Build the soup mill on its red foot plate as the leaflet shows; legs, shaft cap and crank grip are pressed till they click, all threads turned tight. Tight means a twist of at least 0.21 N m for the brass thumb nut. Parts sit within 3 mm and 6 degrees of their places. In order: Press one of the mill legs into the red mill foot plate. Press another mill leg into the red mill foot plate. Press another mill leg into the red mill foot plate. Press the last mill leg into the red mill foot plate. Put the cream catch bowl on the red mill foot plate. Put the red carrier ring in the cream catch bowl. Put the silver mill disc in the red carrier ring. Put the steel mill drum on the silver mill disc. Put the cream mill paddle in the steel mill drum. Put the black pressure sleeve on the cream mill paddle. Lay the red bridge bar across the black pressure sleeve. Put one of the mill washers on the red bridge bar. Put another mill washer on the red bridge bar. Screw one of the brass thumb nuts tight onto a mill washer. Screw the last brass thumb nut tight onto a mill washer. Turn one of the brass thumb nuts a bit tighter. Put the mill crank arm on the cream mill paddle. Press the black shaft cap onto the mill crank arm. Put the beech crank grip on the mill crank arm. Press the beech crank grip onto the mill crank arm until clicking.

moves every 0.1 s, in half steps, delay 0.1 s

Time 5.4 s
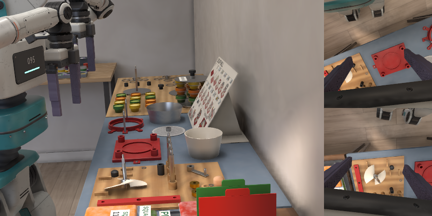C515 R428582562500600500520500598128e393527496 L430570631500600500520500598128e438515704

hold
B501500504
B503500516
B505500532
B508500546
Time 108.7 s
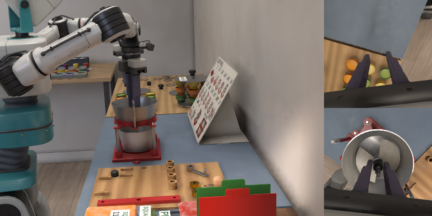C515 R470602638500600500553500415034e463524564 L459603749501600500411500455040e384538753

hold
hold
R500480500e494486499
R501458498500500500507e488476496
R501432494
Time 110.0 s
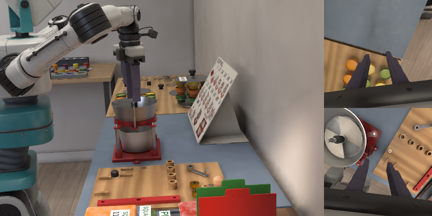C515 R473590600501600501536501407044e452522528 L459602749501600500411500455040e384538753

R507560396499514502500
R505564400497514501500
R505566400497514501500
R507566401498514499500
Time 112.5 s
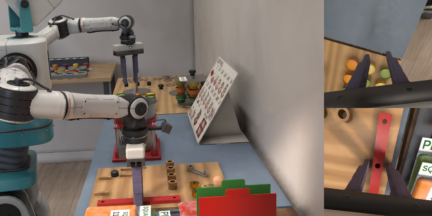C515 R478641531499600500504500400044e417558490 L459603749501600500411500455040e384538753

R500500500501500498460
R500500500501500498460
R500500500500500500460
R500500500500500500466
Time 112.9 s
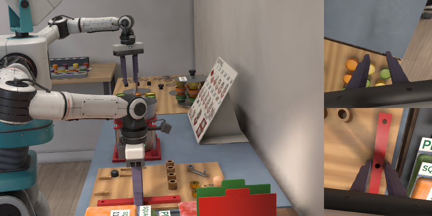C515 R478641531500600500504500400026e416558490 L459603749501600500411501455040e384538753

hold
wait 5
R499478502
R501458507500498500500
R500442531500488500500
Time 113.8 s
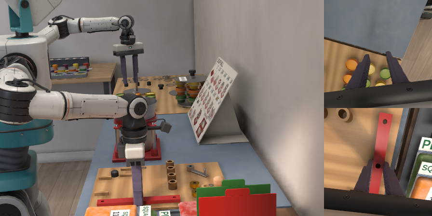C515 R477640531500600500504500400026e416558490 L459603749501600500411500455040e384538753

R497434561497474501500
R494432584497464501500
R493432599500460500500
R495432605502456501500
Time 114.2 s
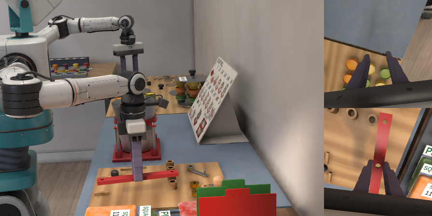C515 R477626543500600499521499402026e422555492 L459603749501600500411500455040e384538753

R495432605502456501500
R494432606502456501500e570444553
R492432606502456501500
R495430605502458501500
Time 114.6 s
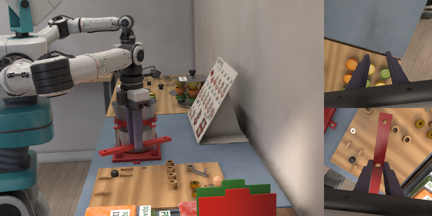C515 R475611566500600499553499415026e438544502 L459603748501600500411500455040e384538753

R495432605502458501500
R494432606500456500500
R494432606500456500500e546446588
R495440609503454499500e539452593
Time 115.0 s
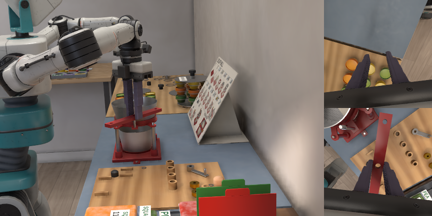C515 R473594593500600499581500441026e454529524 L459603748501600500411501455040e384538753

R493452613503452499500e536464598
R492470619502452501500e533474608
R493484622502452501500
R494492611501454498500
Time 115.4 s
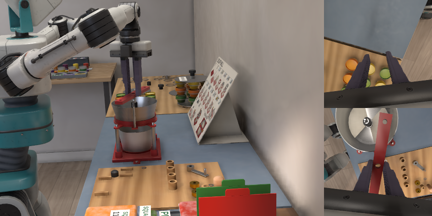C515 R472585615500600499595500470026e459523542 L459603748501600500411501455040e384538753

R496498594501460498500
R497504568503472499500
R499506542503482499500
R499504520
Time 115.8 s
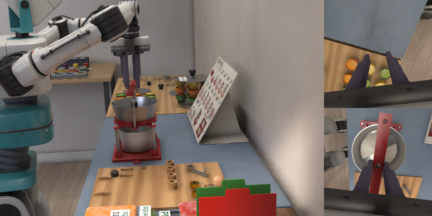C515 R470584636500600499600500499026e463523562 L459603749501600500411501455040e384538753

R500500504500498500500
hold
hold
hold
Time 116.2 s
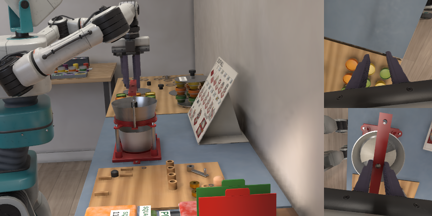C515 R470585639500600500600500503026e463524564 L459603749501600500411500455040e384538753

R503504499
R503508499
R501510498
R500510500
R500510500
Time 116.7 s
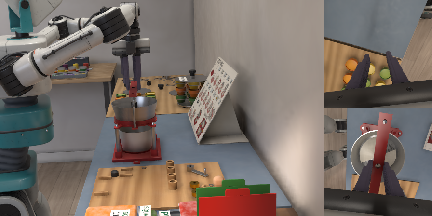C515 R471586638500600500600500503026e464524564 L459603749501600500411500455040e384538753

R500510500
R500510500
R500510500
R500510500
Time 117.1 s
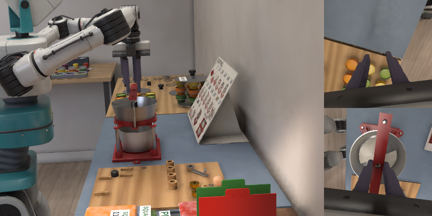C515 R471589639500600500600500503026e464525564 L459603749501600500411500455040e384538753

R500510500
R500510500
R500510500
R500510500
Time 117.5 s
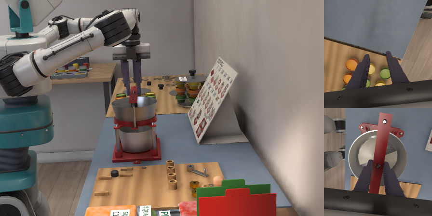C515 R471592639500600500600500503026e465527564 L459603749501600500411500455040e384538753

R500508500
R500504500
hold
hold
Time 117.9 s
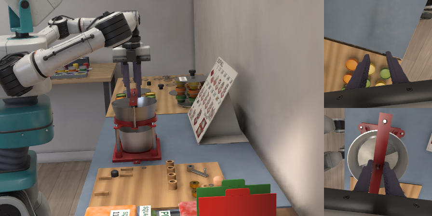C515 R471593639500600500600500503026e465527564 L459603749501600500411500455040e384538753

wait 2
R498500499
R498502499
R500504500
R500506500500498500500
R500504500
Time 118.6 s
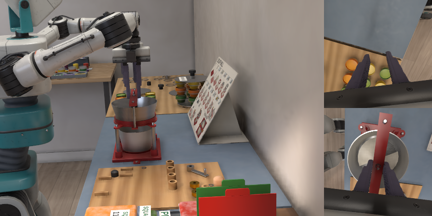C515 R470594639500600500600500503026e465528564 L459603749501600500411500455040e384538753

R500504500
R500508500
R500510500
R500510500
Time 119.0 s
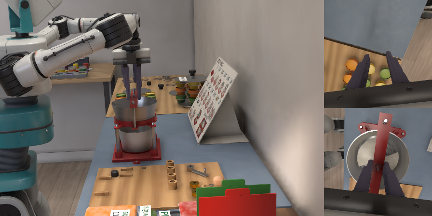C515 R471595638500600500600500504026e465528564 L459603749501600500411500455040e384538753

R500508500
R500504500
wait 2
R500502500500500500512
hold
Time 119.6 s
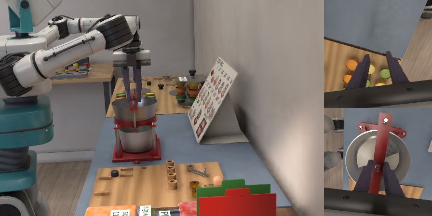C515 R471597638500600500600500504026e466529564 L459603749501600500411501455040e384538753

hold
R500502500
hold
hold
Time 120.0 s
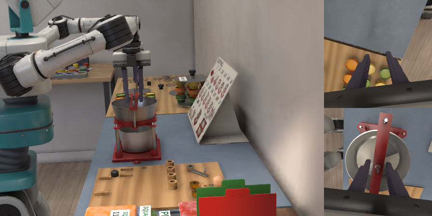C515 R470597638500600500600500504038e466529564 L459603749501600500411500455040e384538753

R500480500
R501460498500500500492e491476500
R502444492
R504440478500500500490
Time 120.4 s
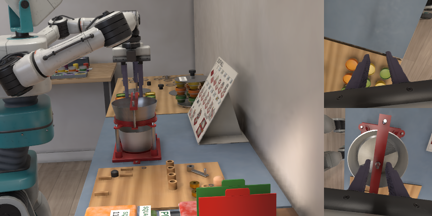C515 R471591638500600500600500504035e465527563 L459602749501600500411500455040e384538753

R512464439500502500500
R518496402
R521510385
R520518387
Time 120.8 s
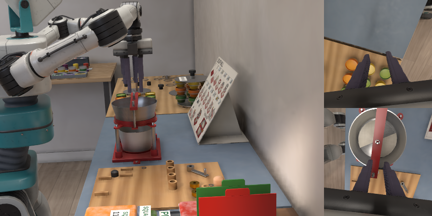C515 R474586622500600500600500503028e463525551 L459603749501600500411500455040e384538753

R517544403e479528412
R513574424498502499500
R510596445
R507606459
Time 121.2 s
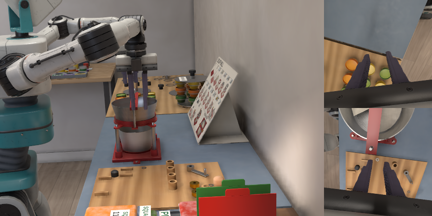C515 R477598603501600500600499502028e459532531 L459603749501600500411500455040e384538753

R507610463499500502500
R506608465
R505598471e497540483
R503584481e498526490
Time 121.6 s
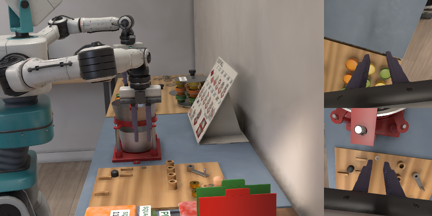C515 R479622595499600500600501502028e458544524 L459603749501600500411500455040e384538753

R502560492
R501540498
R502520501
hold
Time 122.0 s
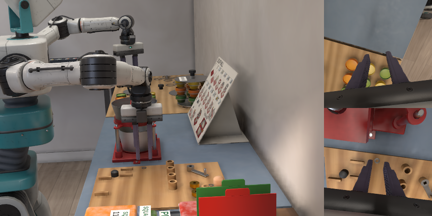C515 R479634593500600500600500502028e458549523 L459603749501600500411501455040e384539753

hold
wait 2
R498510499
R496520500
R496526500
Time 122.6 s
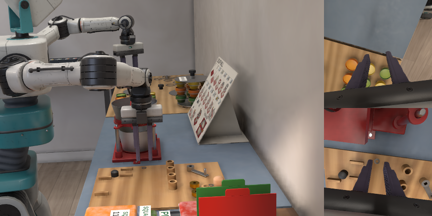C515 R479635593500600500600500502028e459550523 L459603749501600500411501455040e384539753

R498524499
R501524498
R500530496498502499472
hold
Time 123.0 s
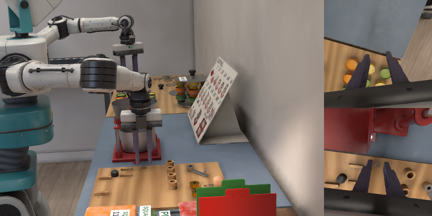C515 R479638594500600503600500502028e459551523 L459602749501600500411501455040e384538753

R498526486491500500500
R499526484
hold
hold
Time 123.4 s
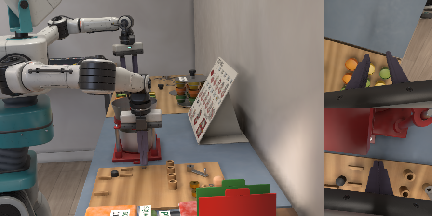C515 R479639595500600505600500502000e458552522 L459603749501600500411501455040e384539753

hold
hold
R498526486488500501528
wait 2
R499526484
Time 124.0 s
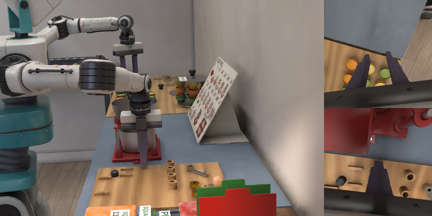C515 R479639595500600505600500502001e458552522 L459603749501600500411501455040e384539753

hold
hold
hold
hold
R499508484
